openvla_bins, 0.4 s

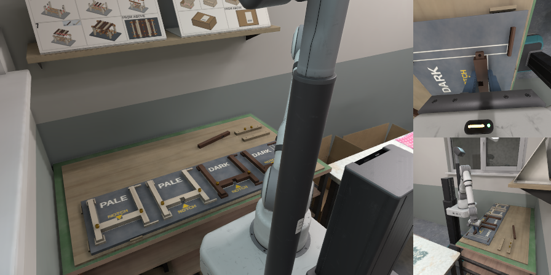R 322 100 1210, -17 89 43, 46 46 -76, 25. Base. Camera 751, -1 -86 -51

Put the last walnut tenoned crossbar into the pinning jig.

129 128 129 128 128 128 93 128 128 128
